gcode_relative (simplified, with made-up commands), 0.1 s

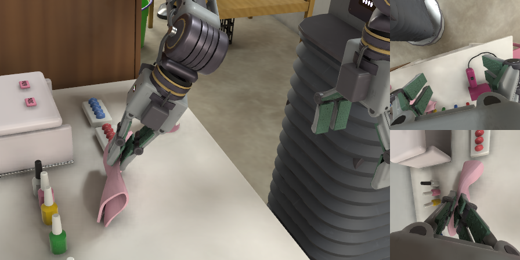R 657 44 94, 46 -17 -87, -82 31 -49, 8. L 428 332 234, 0 0 -100, 0 100 0, 112. Camera 871 748 618, -37 -75 -54, -91 40 7

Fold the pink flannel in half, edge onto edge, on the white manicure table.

T1 G91 G1 X-17.3 Y6.6 Z-7.1 A-1.2 B-3.4 C0.0 S8.5
